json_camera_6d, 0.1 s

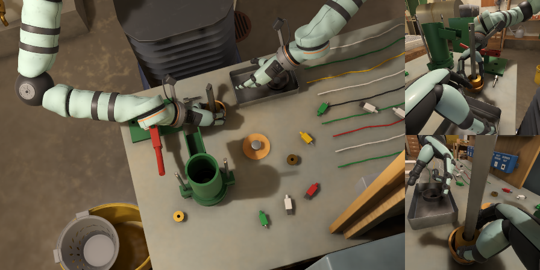R 27 -66 1358, 35 -24 90, 87 45 -22, 35, tips 12 15 104, 20 62 105, 5 63 105. L 113 -158 1332, -51 -6 86, 50 -83 24, 49, tips 13 2 104, 13 -81 105, 5 -37 63. Base. Camera 1303, -9 -31 -94
{"right": {"position": [0.027, -0.066, 1.358], "rotation": [0.355, -0.859, -0.368, 0.866, 0.451, -0.217], "gripper": 0.035, "thumb": [0.012, 0.015, 0.104], "index": [0.020, 0.062, 0.105], "middle": [0.005, 0.063, 0.105]}, "left": {"position": [0.113, -0.158, 1.332], "rotation": [-0.704, -0.549, -0.451, 0.499, -0.834, 0.235], "gripper": 0.049, "thumb": [0.013, 0.002, 0.104], "index": [0.013, -0.081, 0.105], "middle": [0.005, -0.037, 0.063]}, "base": [0.000, 0.000, 0.000]}

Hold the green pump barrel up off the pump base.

{"right": {"position": [0.027, -0.066, 1.357], "rotation": [0.355, -0.859, -0.368, 0.866, 0.451, -0.217], "gripper": 0.031, "thumb": [0.012, 0.014, 0.104], "index": [0.020, 0.063, 0.105], "middle": [0.005, 0.064, 0.105]}, "left": {"position": [0.113, -0.158, 1.332], "rotation": [-0.704, -0.549, -0.451, 0.499, -0.834, 0.235], "gripper": 0.049, "thumb": [0.013, 0.002, 0.104], "index": [0.013, -0.081, 0.105], "middle": [0.005, -0.037, 0.063]}, "base": [0.000, 0.000, 0.000]}
